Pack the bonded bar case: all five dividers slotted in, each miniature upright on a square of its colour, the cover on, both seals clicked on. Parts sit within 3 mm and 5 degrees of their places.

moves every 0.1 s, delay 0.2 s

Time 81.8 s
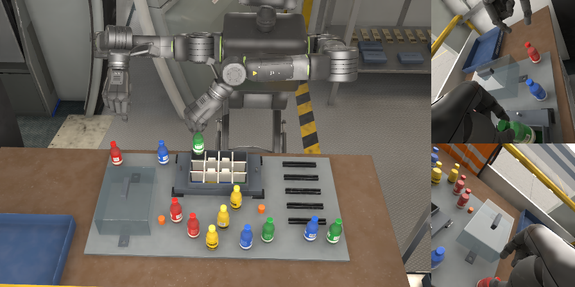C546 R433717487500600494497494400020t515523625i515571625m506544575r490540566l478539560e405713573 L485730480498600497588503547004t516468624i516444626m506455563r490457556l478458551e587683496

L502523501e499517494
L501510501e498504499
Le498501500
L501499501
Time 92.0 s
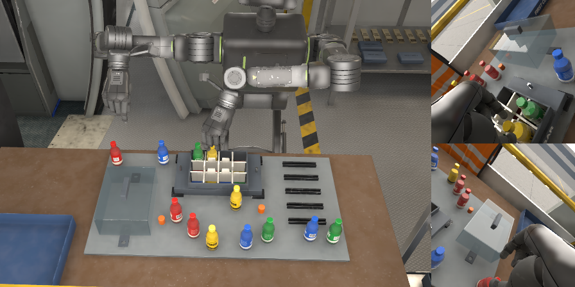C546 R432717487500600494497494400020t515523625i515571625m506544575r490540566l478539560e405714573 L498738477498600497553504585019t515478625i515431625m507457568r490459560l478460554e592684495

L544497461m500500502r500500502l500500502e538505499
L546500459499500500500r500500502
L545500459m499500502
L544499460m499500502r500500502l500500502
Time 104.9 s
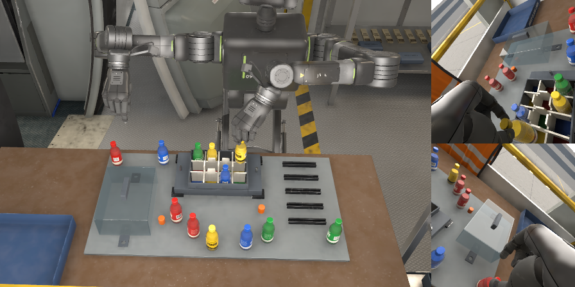C546 R433717487500600495497495400020t515523625i515571625m506544575r490540566l478539560e405713573 L518725467496600496573505568003t515467624i516443626m507455562r490458556l478459551e617683497

L501509500501500500500
L500522499
L500536499
L500541500e500515494
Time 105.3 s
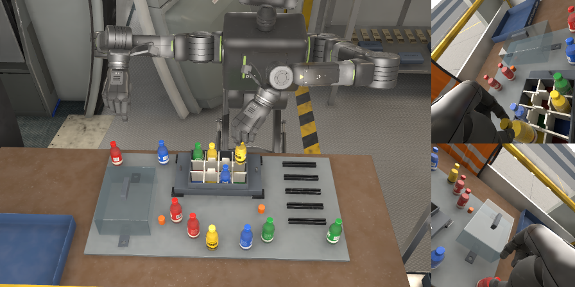C546 R433717487500600494497494400020t515523625i515571625m506544575r490540566l478539560e405713573 L518728467496600497573504568003t515467624i516443626m507455562r490457556l478459551e617685497

L501534501
L502522501500500500500
L502510501
L501504501
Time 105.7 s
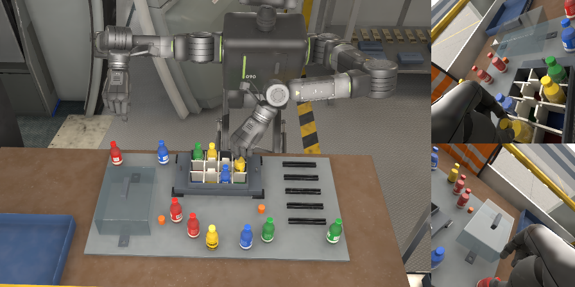C546 R433717487500600494497494400020t515523625i515571625m506544575r490540566l478539560e405713573 L518742467496600498573504568003t515467624i516443626m507455562r490457556l478459551e617691495

hold
hold
L501499501500501500500t501493498i501507498
Lt501500500i500500501
Lt500501500i500499500
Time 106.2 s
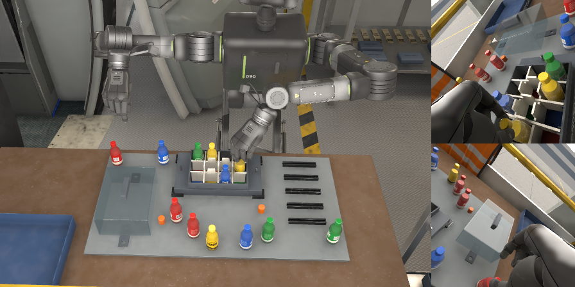C546 R433717487500600494497494400020t515523625i515571625m506544575r490540566l478539560e405713573 L518743467496600498573504568003t515467624i516443626m507455562r490457556l478459551e617691494

L501499500500499500500t500502500i500499499
L501498500t500502500i500498499
L501495501t500502500i500497500
L502489501t500507500i499490500m500501504r500502504l500500502
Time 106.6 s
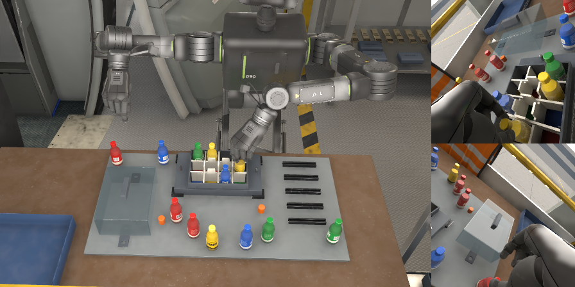C546 R432717487500600494497494400020t515523625i515571625m506544575r490540566l478539560e405713573 L518743467497600498573504568007t515470625i516440626m507455562r490457556l478459551e617691494

L505485498500499500500t500508500i499490500r500501503l500501503
L516484488500498500500t500505500m499501508r500502507l501502506
L528488477500496500500m499500505r500500504
L539492467499495501500m500500503r500500504l500500503
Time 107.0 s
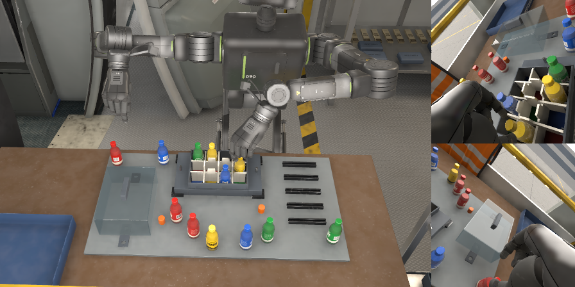C546 R432717487500600494497494400020t515523625i515571625m506544575r490540566l478539560e405713573 L520738465497600498572504569018t515477625i515431626m507456567r490458560l478460554e618690495

L545497463500495500500m500500502r500500502l500500502e527506507
L547499461500495500500m500500502r500500502l500500502e524507507
L547500461500495500500m500500502e522508507
L546500461499495500500m500500502r500501501e520510506
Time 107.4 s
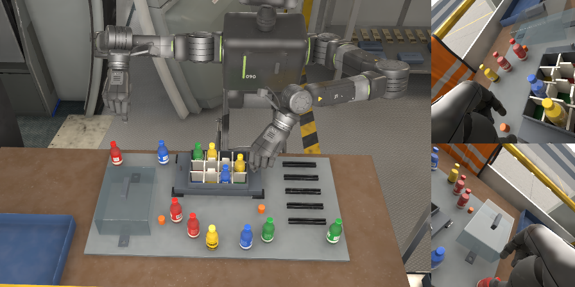C546 R433717487500600494497494400020t515523625i515571625m506544575r490540566l478539560e405713573 L536737451497600497568504574019t515477625i515429626m506457571r490459564l478461558e629692498

L547500460499494500500m500500502r500501501e516509505
L547501461499494500500m500500502e514511504
L547499461499494500500r500500501e510508503
L547499461499495500500r500500501
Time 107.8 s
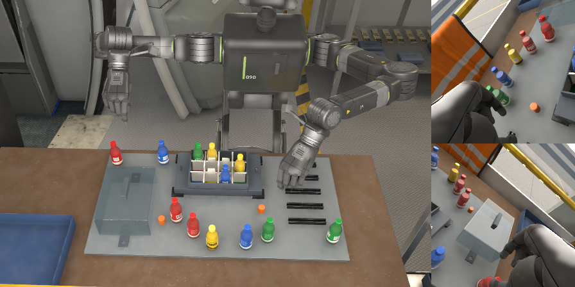C546 R433717487500600494497494400020t515523625i515571625m506544575r490540566l478539560e405714573 L554737435497600497562505578019t515477625i515429626m506457573r490460565l478461559e636696500

L546499461499495500500
L545500462500495500500
L543500464500495500500
L534500472499496500500
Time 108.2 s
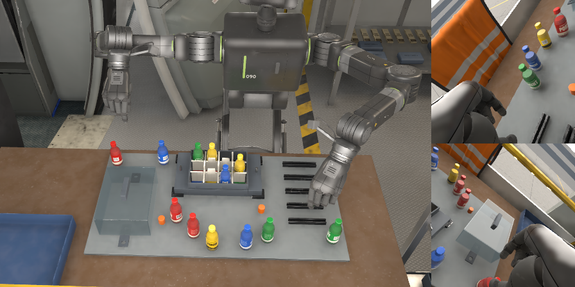C546 R433717487500600494497494400020t515523625i515571625m506544575r490540566l478539560e404713573 L572737419497600496556505583019t515477625i515429626m506457574r490460566l478461559e638700500

L523499482499497500500
L512498492
L505498498
hold
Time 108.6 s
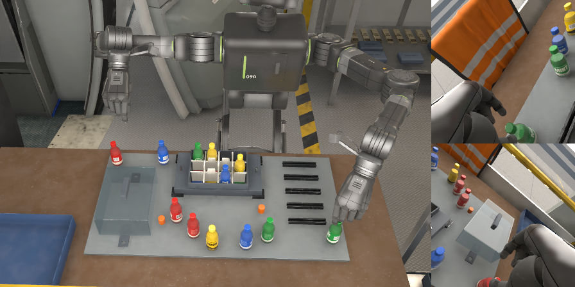C546 R433717487500600494497494400020t515523625i515571625m506544575r490540566l478539560e404714573 L582738410497600496553505585019t515477625i515429626m506457574r490460566l478461559e636702499

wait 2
L501506500
L501512500e501503500
L501517500e502504501
L501515500
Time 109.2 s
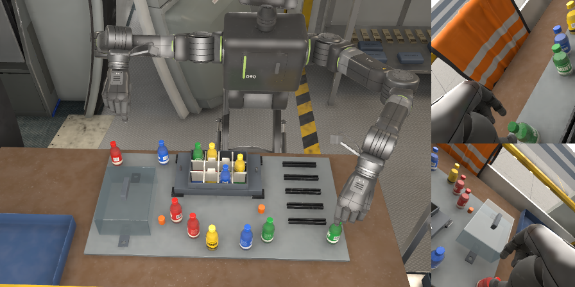C546 R433717487500600494497494400020t515523625i515571625m506544575r490540566l478539560e404714573 L582739410497600496553505585019t515477625i515429626m506457574r490460566l478461559e636703499

L500509501
hold
L501499501
hold
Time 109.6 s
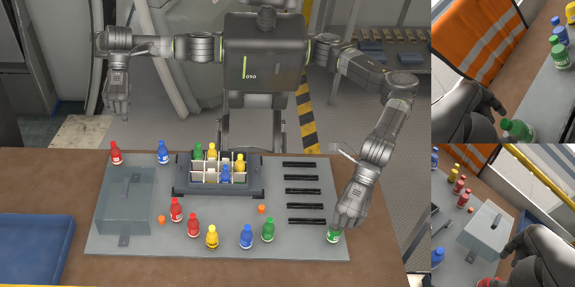C546 R433717487500600494497494400020t515523625i515571625m506544575r490540566l478539560e405714573 L582744410497600496553505585019t515477625i515429626m506457574r490460566l478461559e637704499

hold
Lt500494500i500507500
hold
Lt500494500i500507500
Lt500495500i501507500
Lt500495500i501507500
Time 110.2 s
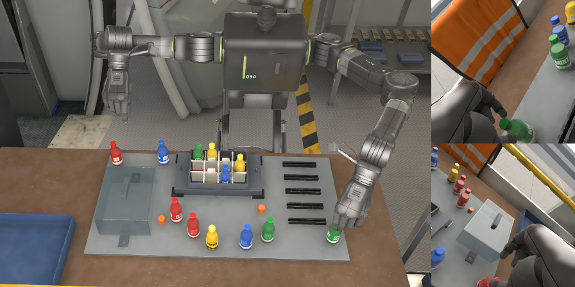C546 R433717487500600494497494400020t515523625i515571625m506544575r490540566l478539560e404714573 L582744410497600496553505585011t515472625i515435626m506457574r490460566l478461559e637704499

Lt500495500i501507500
Lt500499499i500503499
Lt500494498i501507497r500500499
Lt501489496i502511495m500500497r500500497l501500498
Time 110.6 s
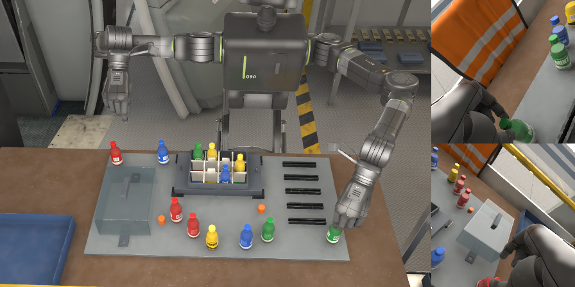C546 R433717487500600494497494400020t515523625i515571625m506544575r490540566l478539560e404714573 L582744410497600495553505585004t515468625i516441627m506457574r490460566l478461559e637704499

Lt502485495i503514495
L500495501i502512496m500500497r500500497l501500497
L500488502m500500497r500500497
L492482507499501500500t502487496i501513495m500500497r500500497l501500498
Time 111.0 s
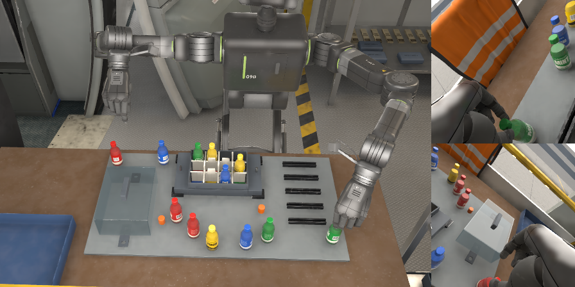C546 R433717487500600494497494400020t515523625i515571625m506544575r490540566l478539560e404714573 L582744410497600496553505585002t515467624i517443625m507457571r490460564l479461557e637704499

L480480516499503500500m500500497r500500497l500500498
L467482526500504499500
L460484531500505500500t503487496m500500497r500499497l500500498
L456487534500505500500e495488500
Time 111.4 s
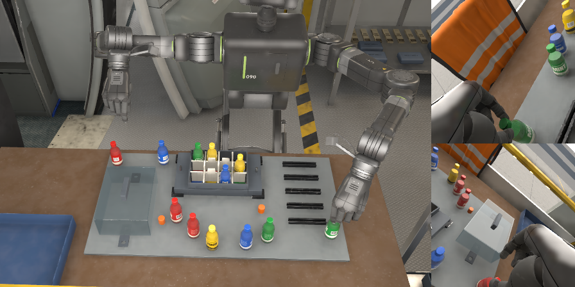C546 R433717487500600494497494400020t515523625i515571625m506544575r490540566l478539560e404714573 L577738413497600495555506583002t514467624i516442625m507457568r490460560l479460554e636701499

L455488534500506500500m500500497r500499498l500499498e491485499
L454489534500506500500
L455488534500505500500m500499498r499499498
L455489534501505501500
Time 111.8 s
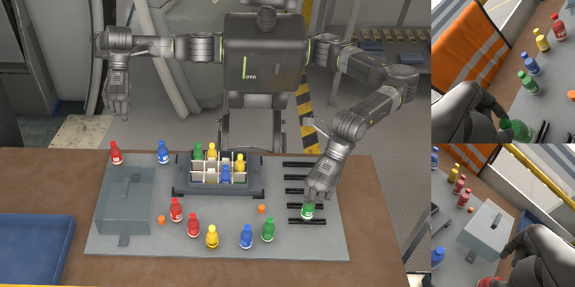C546 R432717487500600495497495400020t515523625i515571625m506544575r490540566l478539560e405714573 L559734426498600495561505579003t515467624i516442625m507456565r490459558l479460552e634695499

L455488534501505501500m500499498r500499499l500499499
L455489534501506500500e478486496
L455488534500506500500e477484497
L456488533500505500500e474484497
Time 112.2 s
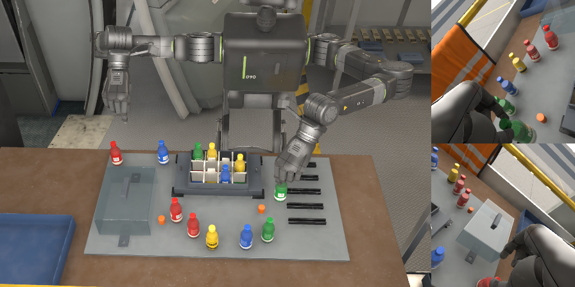C546 R433717487500600494497494400020t515523625i515571625m506544575r490540566l478539560e405714573 L541730439497600496566505575003t515467624i516442625m507455563r490458556l478459551e626691497

L456489533500505501500
L464491528500504500500
L474493521500503500500
L486494512
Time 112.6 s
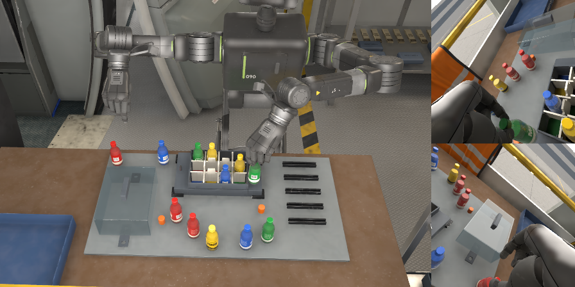C546 R432717487500600494497494400020t515523625i515571625m506544575r490540566l478539560e405713573 L523726452497600496571505570003t515467624i516442625m507455562r490458556l478459551e616686496

L495497505500501501500
hold
hold
hold
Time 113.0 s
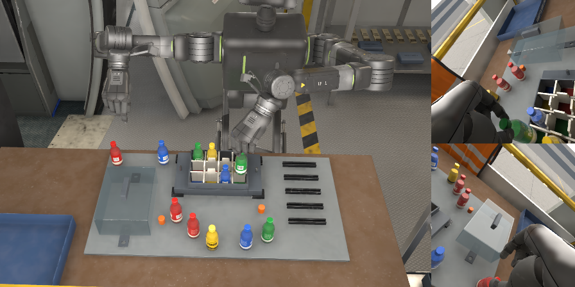C546 R433717487500600495497495400020t515523625i515571625m506544575r490540566l478539560e405713573 L518724456496600496573505568003t515467624i516442625m507455562r490458556l478459551e614685496

L501509502499500500500
L501522502
L501535502e501513495
L502540501e501514495
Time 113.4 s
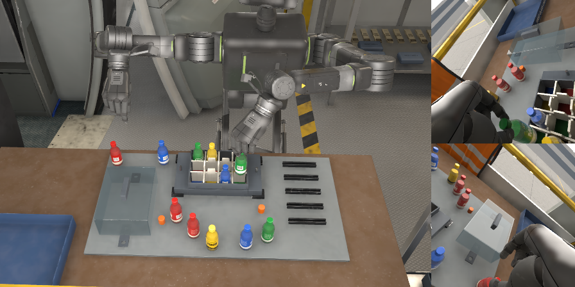C546 R433717487500600494497494400020t515523625i515571625m506544575r490540566l478539560e405713573 L518727456496600495573506568003t515467624i516442625m507455562r490458556l478459551e614687495

L501534501
L501523501
L501509501499500500500
hold
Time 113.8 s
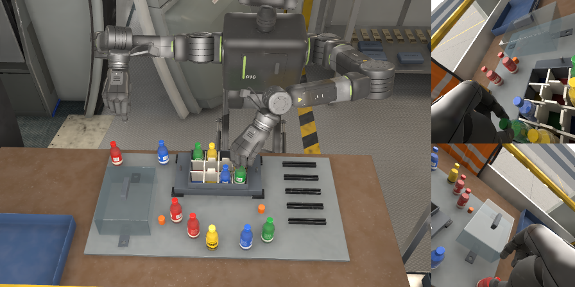C546 R433717487500600494497494400020t515523625i515571625m506544575r490540566l478539560e405714573 L518742456496600495573506568003t515467624i516442625m507455562r490458556l478459551e615692494

Lt504487496r499499499
hold
hold
L501499500500501500500t501493498i501506498
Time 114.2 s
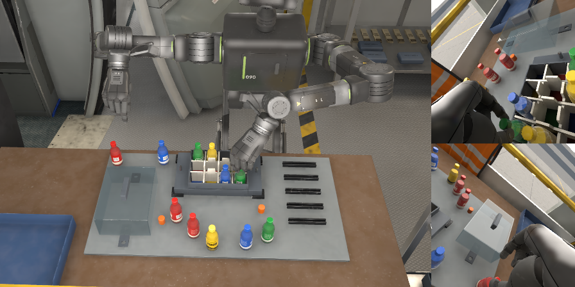C546 R433717487500600494497494400020t515523625i515571625m506544575r490540566l478539560e405714573 L518743456497600495573506568003t516467624i516443625m507455562r490457556l478459551e615692494

Lt499500500i500500501r501500500
L501498501t499501500i500499500
L501497501500499500500t499502500i500499500
L501497501t500502500i500498499
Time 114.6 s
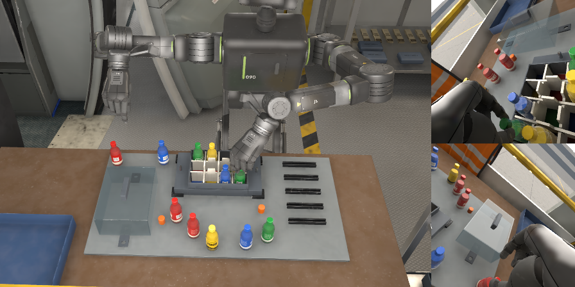C546 R433717487500600494497494400020t515523625i515571625m506544575r490540566l478539560e405714573 L518743456497600495573506568005t516468624i516441626m507455562r490457556l478458551e615692493

L501495501t500502500i500497500
L501490501500498500500t500508500i499490500m500501504r500502504l500501503
L502485499500496500500t500507500
L504480493500491500500t500505500m500501508r499502507l501502506
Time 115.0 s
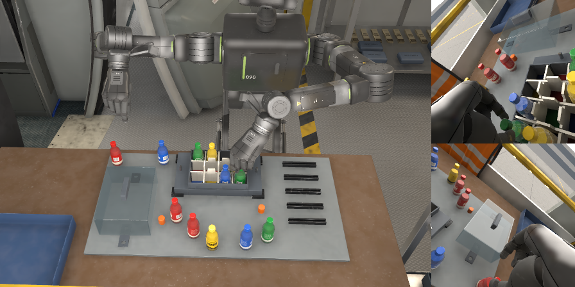C546 R433717487500600494497494400020t515523625i515571625m506544575r490540566l478539560e405714573 L518741456497600495572506569011t515472624i516437626m507456563r491458557l478459551e615691494

L507479485500485500500m500500504
L510482477500481501500i500499500r500500502l500500503
L513488471500479501500m499500502r500500502l500500502e489489502
L515495468500479500500r500500502l500500502e488492501
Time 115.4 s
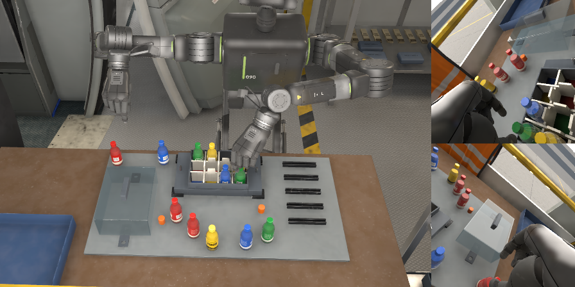C546 R433717487500600494497494400020t515523625i515571625m506544575r490540566l478539560e405714573 L519735452497600495562506578019t515477624i515430626m507457569r490460563l479461557e613687495

L515497467500479500500m500500502
L514501468500480500500m500500502r500500502
L514502468499480500500m500500502
L514504469499480500500m500500502
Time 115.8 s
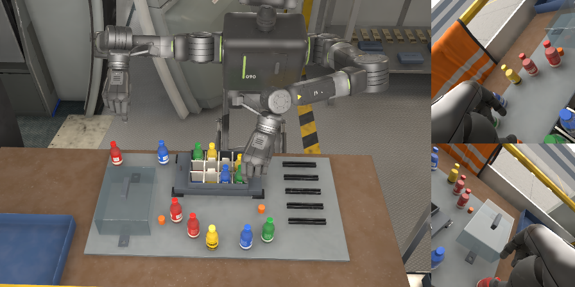C546 R433717487500600494497494400020t515523625i515571625m506544575r490540566l478539560e405714573 L525733439498600495537505593019t515477624i515429626m506457571r490460565l478461559e608686495

L514504468500479500500m500500502
L514504468500479500500e476504497
L514504469500480500500e475504498
L514505470499480500500
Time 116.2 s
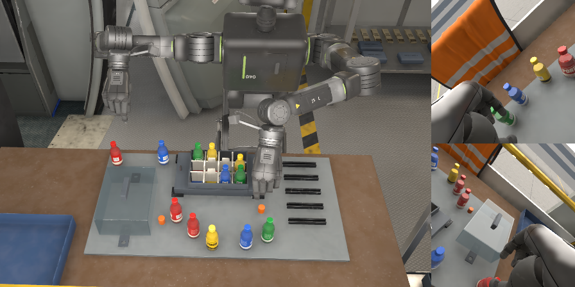C546 R433717487500600494497494400020t515523625i515571625m506544575r490540566l478539560e405714573 L530735426500600495510505599019t515477624i515429626m506457574r490460566l478461559e601687493

L513505471499481500500
L510503477499485500500
L508501485500490500500
L505500494500495500500
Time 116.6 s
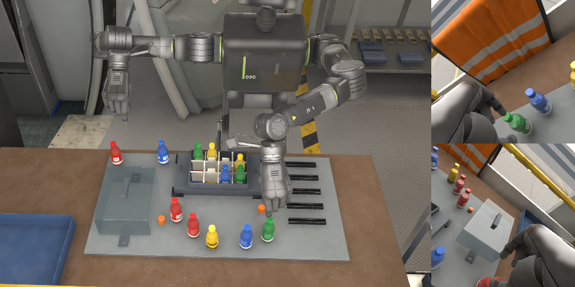C546 R432717487500600494497494400020t515523625i515571625m506544575r490540566l478539560e405714573 L535737414501600495484505599019t515477624i515429626m506457574r490460566l478461559e591691492

L503499498
hold
hold
hold
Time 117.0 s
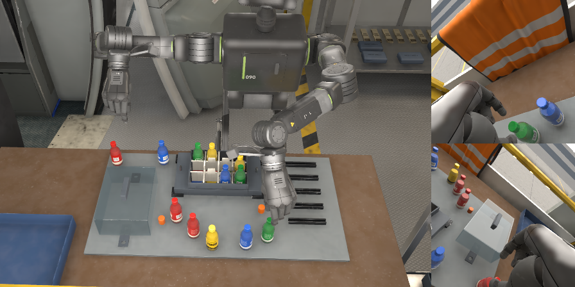C546 R433717487500600494497494400020t515523625i515571625m506544575r490540566l478539560e405714573 L536738411501600495477505597019t515477624i515429626m506457574r490460566l478461559e589692492

hold
hold
L500499502
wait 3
L502505501
L502511500499500500500
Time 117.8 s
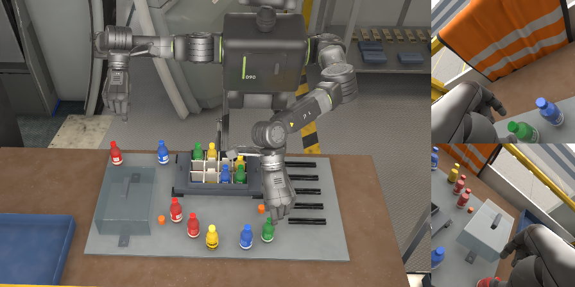C546 R433717487500600494497494400020t515523625i515571625m506544575r490540566l478539560e405714573 L536738411501600495477505597019t515477624i515429626m506457574r490460566l478461559e589692492

L502516500
L502515500
L501509501
L501503501
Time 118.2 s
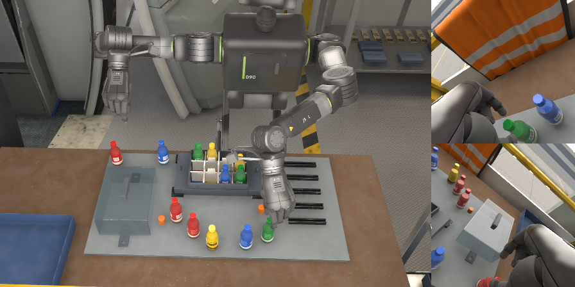C546 R433717487500600494497494400020t515523625i515571625m506544575r490540566l478539560e405714573 L536743411502600494478506597019t515477624i515429626m506457574r490460566l478461559e590695491

hold
hold
Lt500495500i500506500
hold
Li500506500
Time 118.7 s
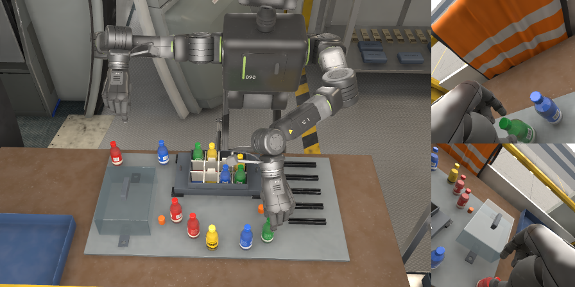C546 R433717487500600494497494400020t515523625i515571625m506544575r490540566l478539560e405714573 L536744411502600494477506597017t515476624i515431626m506457574r490460566l478461559e590695491

Lt500496500i501506500
Lt500496500i501506500
Lt500496500i501507500
Lt499496500i500506500
